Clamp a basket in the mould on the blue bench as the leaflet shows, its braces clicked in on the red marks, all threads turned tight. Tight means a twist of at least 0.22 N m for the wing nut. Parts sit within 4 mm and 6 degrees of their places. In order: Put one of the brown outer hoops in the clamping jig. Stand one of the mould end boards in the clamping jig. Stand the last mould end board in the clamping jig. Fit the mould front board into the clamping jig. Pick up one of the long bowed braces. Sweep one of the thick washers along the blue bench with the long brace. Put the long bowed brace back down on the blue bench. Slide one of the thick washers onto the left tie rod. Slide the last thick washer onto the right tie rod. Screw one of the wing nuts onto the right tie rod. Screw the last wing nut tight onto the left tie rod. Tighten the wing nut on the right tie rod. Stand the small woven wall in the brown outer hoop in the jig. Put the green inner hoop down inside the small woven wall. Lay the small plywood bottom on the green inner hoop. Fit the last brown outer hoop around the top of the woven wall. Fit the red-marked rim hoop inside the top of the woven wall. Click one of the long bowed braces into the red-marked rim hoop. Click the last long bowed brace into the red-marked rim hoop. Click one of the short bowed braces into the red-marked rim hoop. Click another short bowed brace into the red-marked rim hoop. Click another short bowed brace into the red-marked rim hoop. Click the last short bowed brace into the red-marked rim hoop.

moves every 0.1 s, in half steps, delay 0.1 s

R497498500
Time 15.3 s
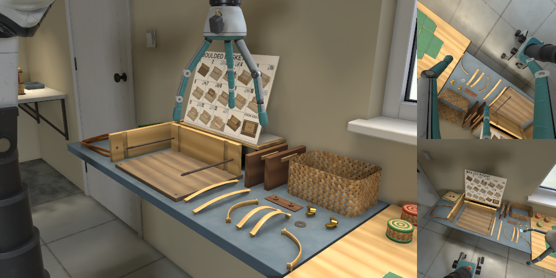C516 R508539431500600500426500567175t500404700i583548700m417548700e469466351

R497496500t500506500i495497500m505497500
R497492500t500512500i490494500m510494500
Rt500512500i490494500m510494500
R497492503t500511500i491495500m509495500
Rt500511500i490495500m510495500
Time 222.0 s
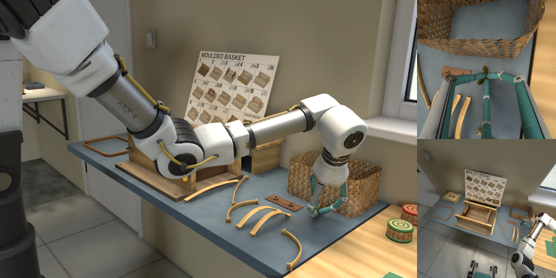C516 R573615473501589545529543414006t500490699i507504699m492505699e483555425

Rm506493497
hold
hold
R497498500t500504499i497498499m503496499
R499498499t500501500i500500501m500501500
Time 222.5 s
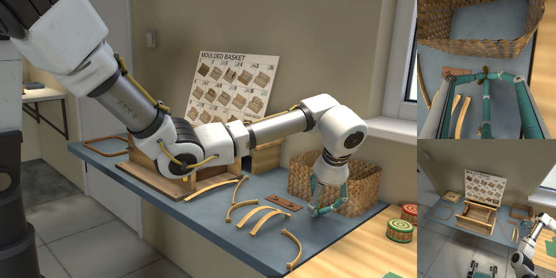C516 R573615473501589545529543414006t500490699i507504699m491505699e483555425

R497498497t500499500i501501500m499501500
R499496496t500498500i502501500m498501500
R499494496t500497500m498501500
R500488497t500497500i503501500m497501500
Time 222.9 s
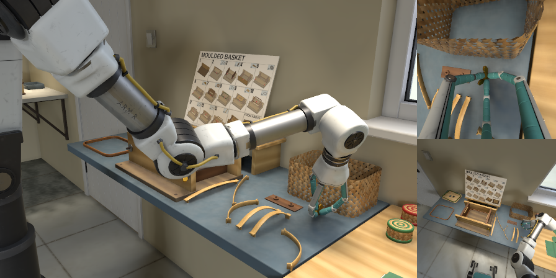C516 R573615473501590545529543414009t500489699i509505699m490506699e483555424

R499474496496498498500t500492500i508504500m493504500
R499460499489496499500t500492500i508505500m493504500
R497460508470488497500
R498470521451482496500i503502500
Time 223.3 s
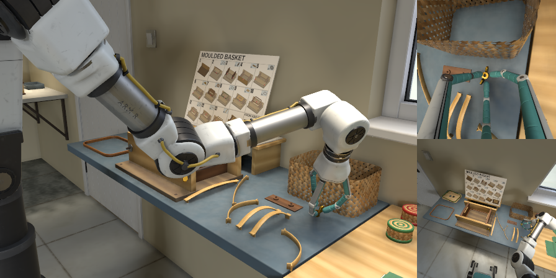C516 R574613472501590544529541414021t500482699i514508699m485508700e483554425

R497480530434476496500
R497486530431476495500
R498490518451482496500
hold
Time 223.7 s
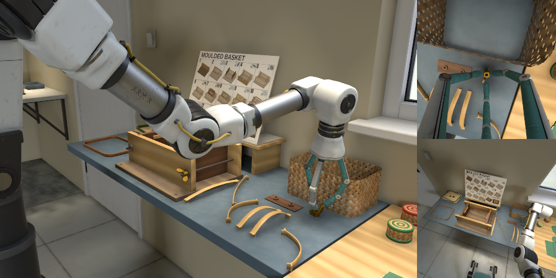C516 R574609474499599516539515409029t500479699i518511699m482511700e491544431

R497496497493498498500
R496496498
hold
hold
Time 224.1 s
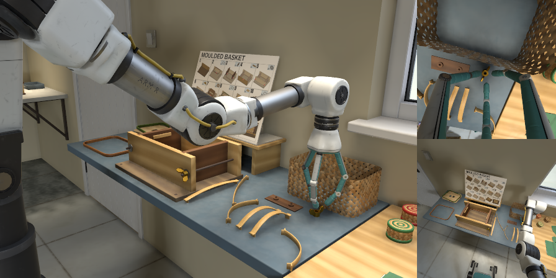C516 R574609474500600500545500410030t500479699i518511699m482511700e493541432

R494500500513498505500
R494502497524496511500
R494506497522496509500
R497508497
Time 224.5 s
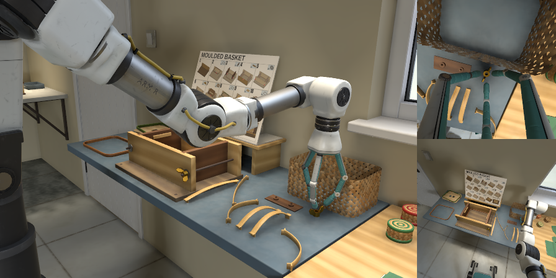C516 R573609475497600505545506411030t500479699i518511699m482511700e493542431

R496516501504498502500
R496526501
R497534500
R499534499
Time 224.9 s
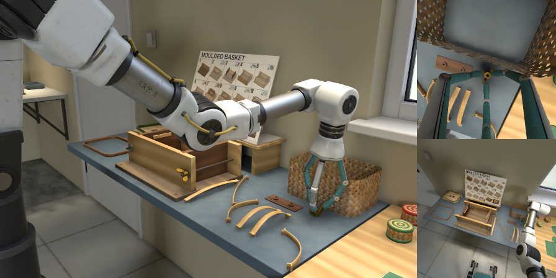C516 R573612475494599511546512412030t500479699i518511699m482511700e493543430

R497522497
R496510498
hold
hold
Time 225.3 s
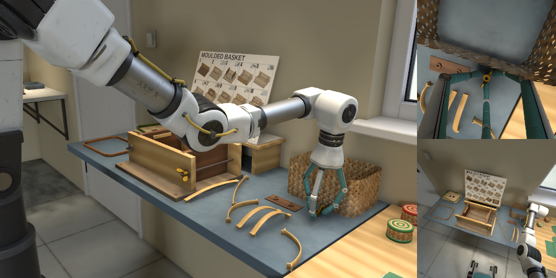C516 R573617475494599511546512412029t500479699i518510699m482510699e494543429

Rt500503500i498499500m502499500
Rt500505500i496498500m504498500
Rt500505500
Rt500505500i496498500m504498500
Rt500505500i496498500m504498500
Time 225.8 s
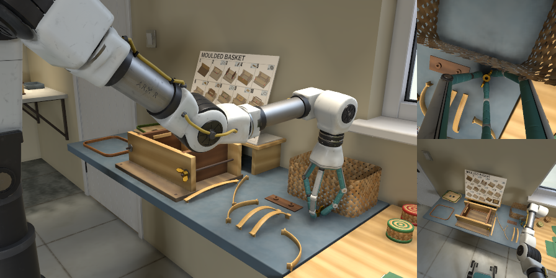C516 R573617475495599511546512412022t500483699i516509699m485509699e493543429

Rt500505500
Rt500500499i496498500m499500500
Rt500499499
Ri496497500
Ri496497500
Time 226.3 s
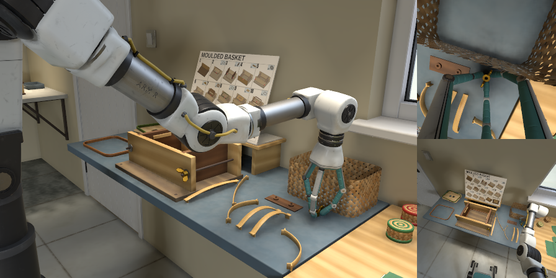C516 R573617475495599511546512412018t500484699i513508699m486508699e493543429

Rt500503499i497498499m503498499
Rt500511496i489494495m513492495
Rt500518494i480489491m523487491
Rt500520492i478487489m525486489
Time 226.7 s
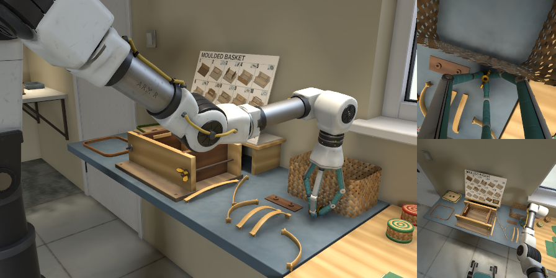C516 R573617475495599511546512412014t500485699i510506699m487507698e493543429

Rt500518493m524485489
Ri478488490
Rt500517494m522485490
hold
hold
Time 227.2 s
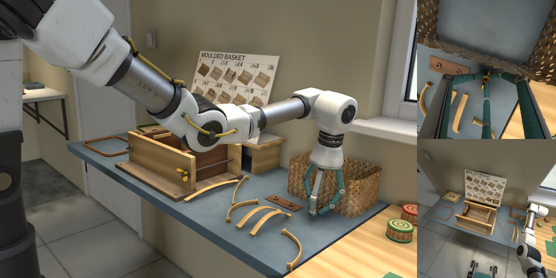C516 R573617475494599511546512412012t500487698i509505698m488508698e493543429

R494462497
R489422497
R483384494i478489490m523483489e492494510
R478368493e497488514
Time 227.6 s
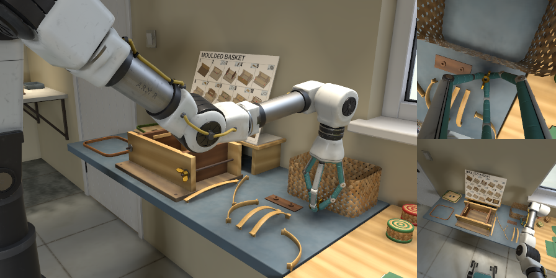C516 R572610474495599511546512412012t500487698i509505698m488508698e493543430

R485360498
R497358503
R508356506
R515364505e531416540
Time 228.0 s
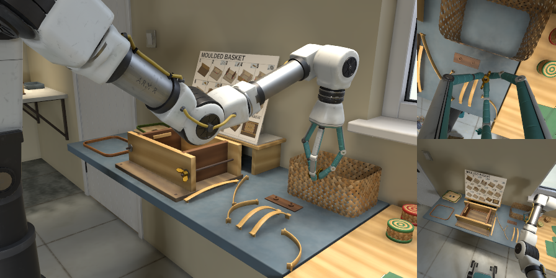C516 R571587474495599511546512412012t500487698i508506698m487507698e492540433

R510402502e520430536
hold
hold
R499496499
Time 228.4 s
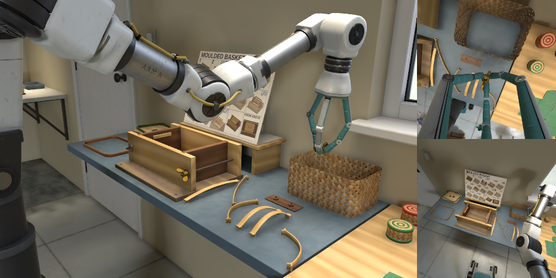C516 R573572475494599511546512412012t500487698i508506698m487507698e495530439

hold
hold
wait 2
B500504500
B500512500
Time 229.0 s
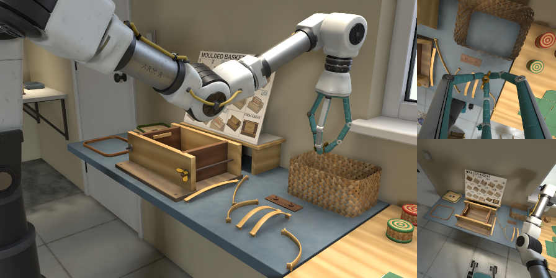C516 R573572475494599511546512412012t500487698i508506698m487507698e495529439

B500522500
B500531500
B500540500
B499547500
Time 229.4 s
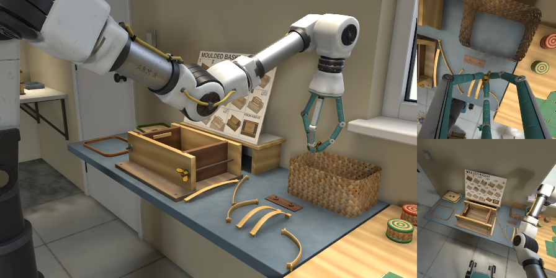C516 R568572479494599511546513412012t500487698i508506698m487507698e489529445

B499553500
B500558500
B500563500
B500567500
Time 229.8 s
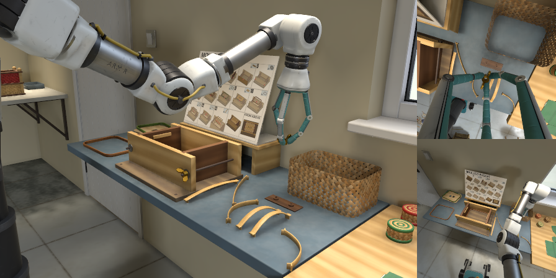C516 R550572495494599511546512412012t500487698i508506698m487507698e472529460

Rt499516494i478490490m523482488 B499570500
B499571500
B499571500
Rt499517494i480489491m524484489 B500570500
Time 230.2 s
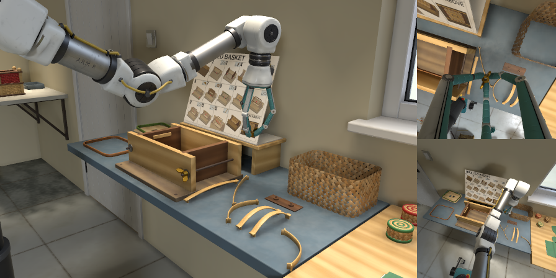C516 R532572512494599511546512412012t500487698i508506698m487507698e451529480

B500569500
B500565500
B500561500
Rt499517494i482488491m526485488 B500555500
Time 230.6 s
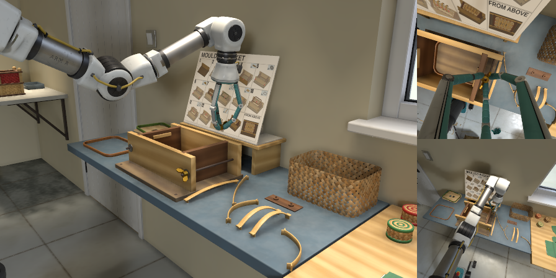C516 R507572535494599511546512412012t500487698i507506698m486506699e430529500

B499549500
Rt499517494 B499542500
Rt499517494 B500534500
Rt499517494 B500526500
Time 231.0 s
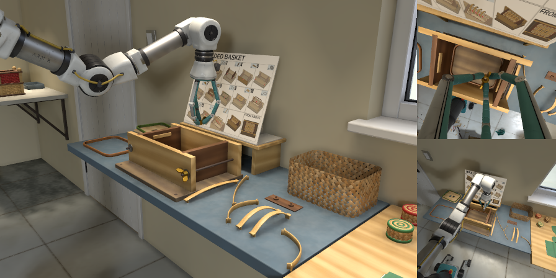C516 R493572548494599510546512412012t500487698i507506698m486506698e414529514

Rt499517494 B500517500
Rt499517494m526485487
Rt499517495i482488492
Rt499517495
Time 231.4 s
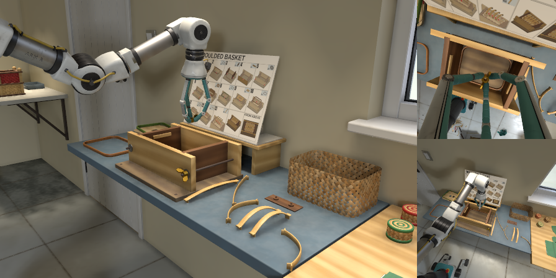C516 R485571555495599510546512412012t500487698i507506698m486506698e408529519

Rt499517494m526485488
Rt499517494
Rt499517493m526484487
Rt499517493i481490491
